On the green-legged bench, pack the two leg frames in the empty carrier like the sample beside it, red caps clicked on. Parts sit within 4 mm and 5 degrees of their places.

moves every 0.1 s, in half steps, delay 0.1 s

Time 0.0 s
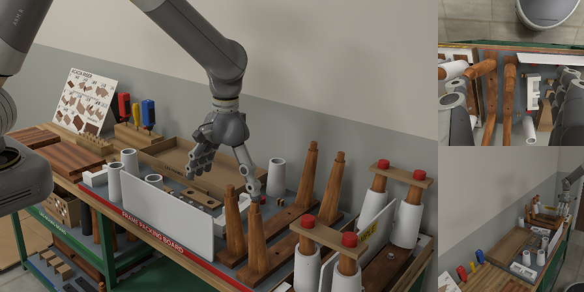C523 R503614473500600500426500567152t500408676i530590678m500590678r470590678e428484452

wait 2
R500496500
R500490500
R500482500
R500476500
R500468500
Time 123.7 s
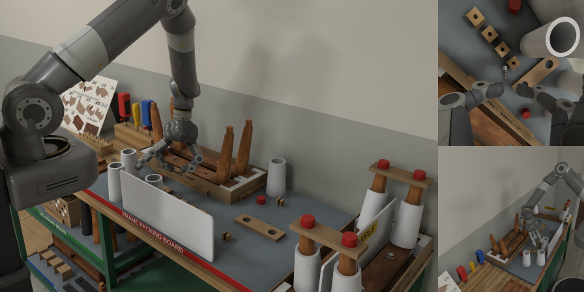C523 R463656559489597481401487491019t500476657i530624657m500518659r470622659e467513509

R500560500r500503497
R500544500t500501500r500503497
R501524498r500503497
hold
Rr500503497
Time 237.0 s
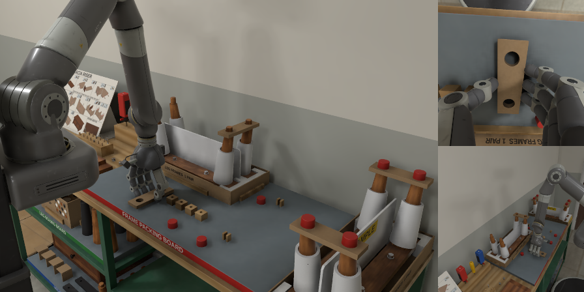C523 R441668557500600501426499567044t500465675i530532677m500532678r470531678e428503534

R501424498
R500410500t500509499i500495499e452436446
R499400502
R499398509
R501400523
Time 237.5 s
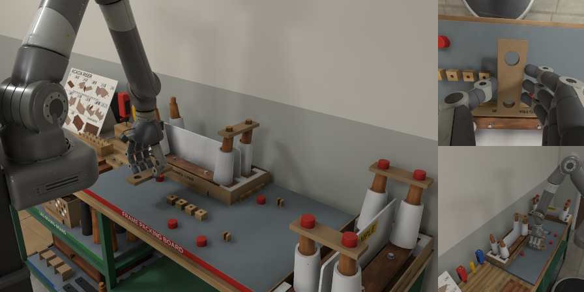C523 R441646557499600502425498567043t500465676i530532678m500531678r470531678e419489522

R501408543
R502420563
R502434580
R503448593
R502458597
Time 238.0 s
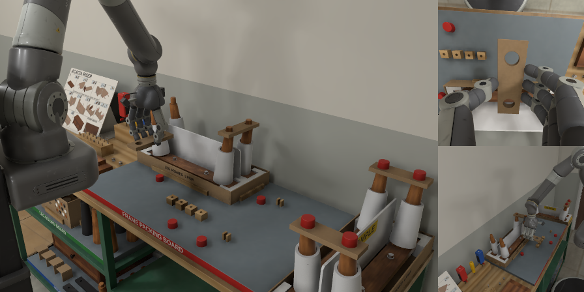C523 R441623573499600502426499567043t500465676i530532678m500531678r470531678e410481512

R501460599
R501462599e493526544
R502462597
R501462599
R504462598
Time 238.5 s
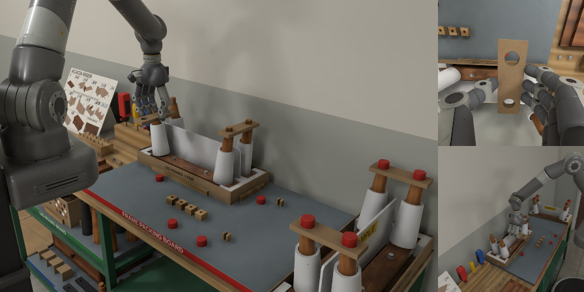C523 R441612600499600501426499567043t500465676i530532678m500531678r470531678e409488523

R502462597
R501460599500502500500
R501462599
R503464596
R503474586
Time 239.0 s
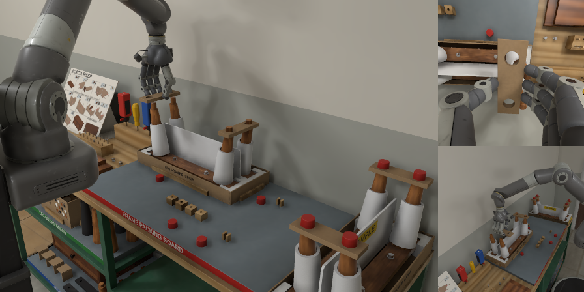C523 R441600630499600500426500567043t500465676i530532678m500531678r470531678e411504540

R503498568
R503522547
R502538521
R502534504
R501516498
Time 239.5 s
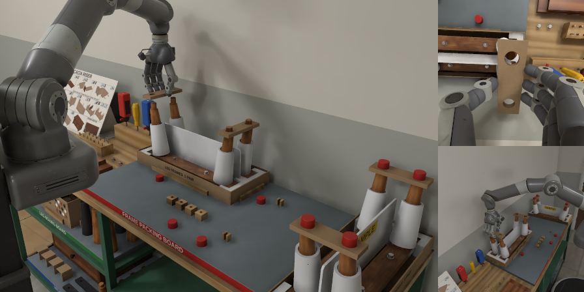C523 R442606641499600500426500568043t500465676i530532678m500531678r470531678e413516548

hold
R500500500502500501500
hold
hold
hold
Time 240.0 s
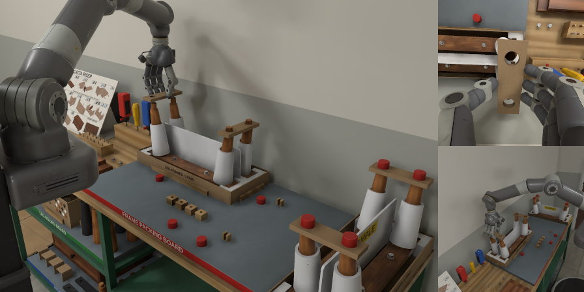C523 R442606641499600501426498567043t500465676i530532678m500531678r470531678e413516548

R501506498500498500500
R502514497497496500500
R502518497
R501518498
R500518500
R500520500
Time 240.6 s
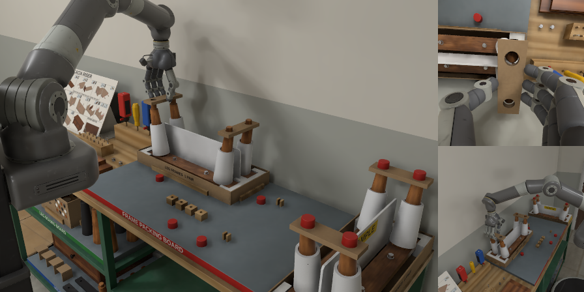C523 R442610640499600500425499566043t500465676i530532678m500531678r470531678e414517549

R500524500
R500522500
R500512500
hold
hold
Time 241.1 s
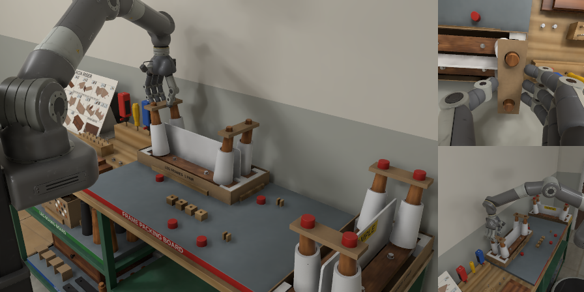C523 R442615640499600500425499566043t500465676i530532678m500531678r470531678e414519550

hold
Rt500504499i500497499m500498500r500498500
Rt500501500i500499500m500499500r500499500
Rt500498500i500502500m500501500r500501500
Rt500497500i500503500m500503500r500503500
Rt500496500i500504500m500504500r500504500
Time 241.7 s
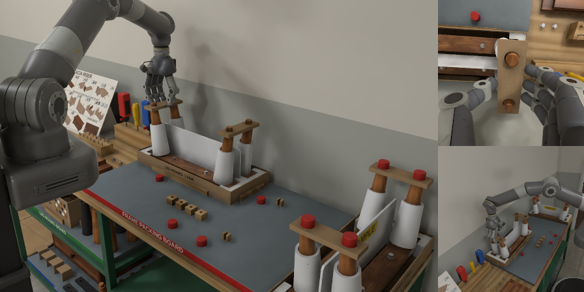C523 R442615640499600500425499566047t500462676i530533678m500533678r470533678e414519550

Rt500494500i500507500m500507500r500508500
Rt500496500m500506500
hold
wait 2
R500502500
hold
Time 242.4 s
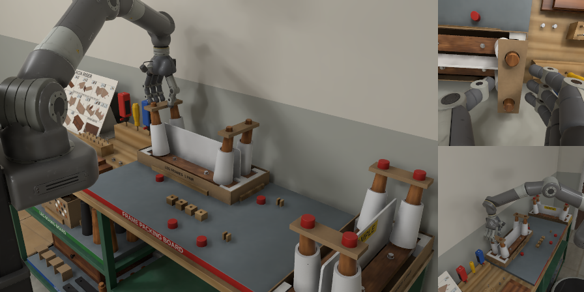C523 R442615640499600500425499566059t500458676i530540678m500540678r470540678e414519550

hold
hold
R501492498
R501478498e492494497
R500468500
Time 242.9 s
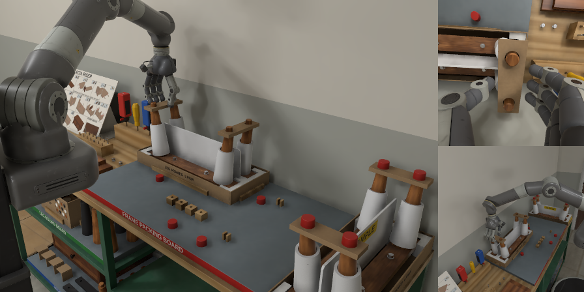C523 R442613640499600500425499566059t500458676i530540678m500540678r470540678e414518550

R497464500
R501472498
R501488498
hold
hold
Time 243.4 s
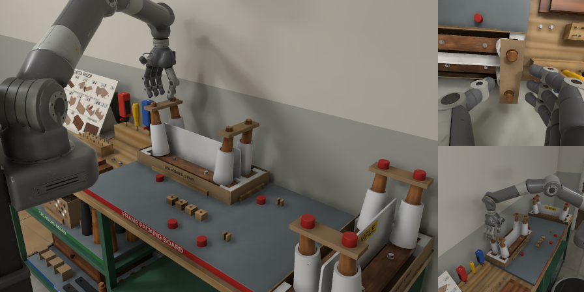C523 R442608640499600500425499566059t500458676i530540678m500540678r470540678e413517549

hold
Rt500499500i500501500m500501500r500501500
Rt500492502i500513503m500508502r500512502
Rt500476505i500535503m500524504r500536501
Rt500461502i500557494m500534502r500564491
Rt500459498i500565479m500540498r500561483
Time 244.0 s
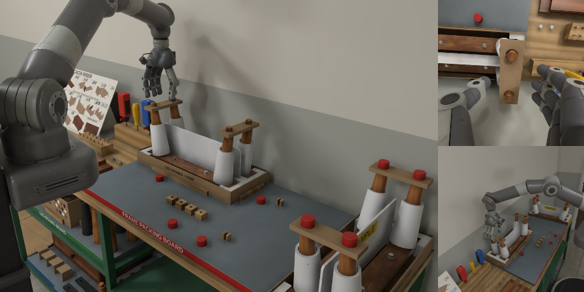C523 R442608640499600500425499566090t500443680i530565682m500556682r470565681e413517549

Rt500473496i500547478m500528496
Rt500487497i500522486r500519487
Rt500492497i500510492r500513490
Rt500495498
R500496500t500501499m500496500
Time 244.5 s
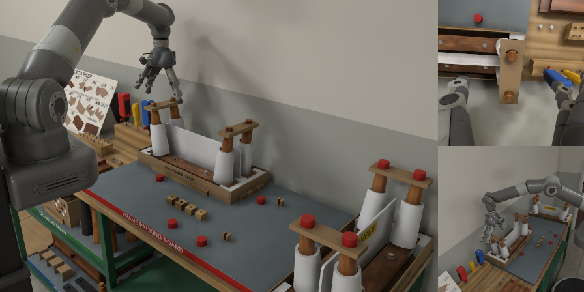C523 R442608640499600500425499566152t500408676i530624658m500590678r470623658e413517549

R501480498t500511500m500488500
R500466493t500511500
R502480467503496500500t500510499m500490499
R500502441507490497500t500508499m500490499
R499514423508488499500t500507499m500489499
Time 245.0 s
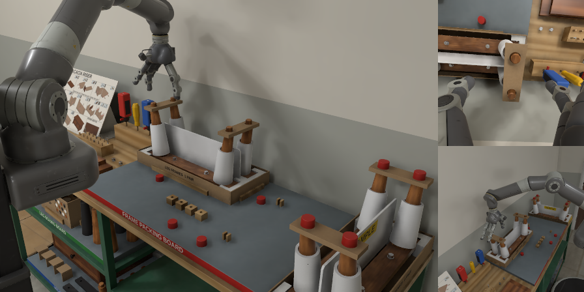C523 R442604636499600501424498564131t500421676i530625657m500575678r470624657e413512546

R498520413510488497500t500506500m500488500
R500528407510488497500t500507500m500487501
R500530400510486497500t500507500m500487501
R500534397510484497500t500508500m500488500
R499542398510486497500t500509500m500489500
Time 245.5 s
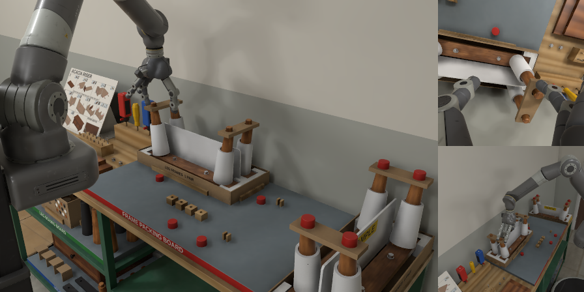C523 R442612608501599513415494552099t500432676i530625657m500554678r470624657e412489523

R501554410507488497500t500509500m500489500e503472461
R500568428506490499500t500510500m500488500
R499580450504492498500t500510500m500488500
R502586470501494498500t500510500m500488500
R502588484t500509500m500494500
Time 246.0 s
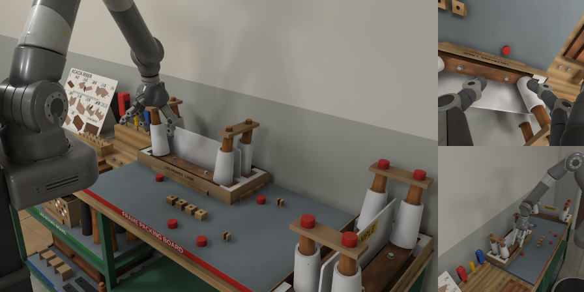C523 R442629591502598518411493544071t500444676i530625657m500538678r470624657e414486518

R499590494t500511500m500495500
R498588499t500512500
R500584500t500512500
R500576500503500500500t500508500
R501562498t500502499i500499501m500495499r500499501
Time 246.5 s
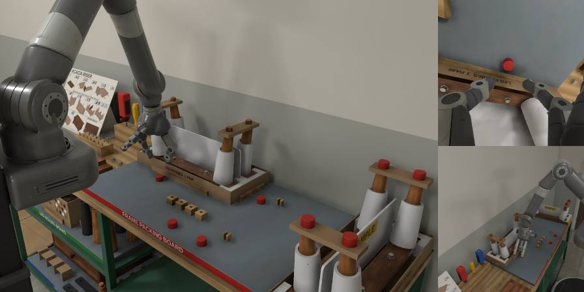C523 R442653590502598518410493544049t500459676i530625657m500532678r470624657e423498531

R500542497t500505500i500500499m500500499r500500499
R498520499t500504499i500499500m500497499r500499500
Rt500501500i500501499m500503500r500501499
Rt500502500
Rt500502500
hold
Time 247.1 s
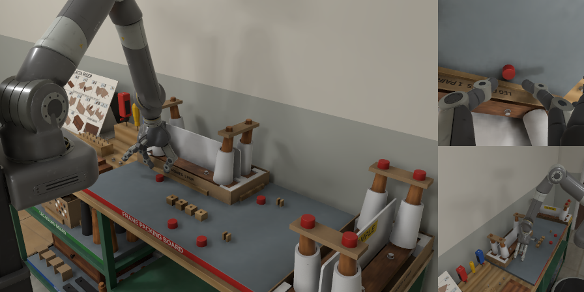C523 R442661590502598519410493544044t500464676i530625656m500532678r470625657e427504536

hold
R503514500
R503528500
R503532500499500502500
R501528498
R500524500
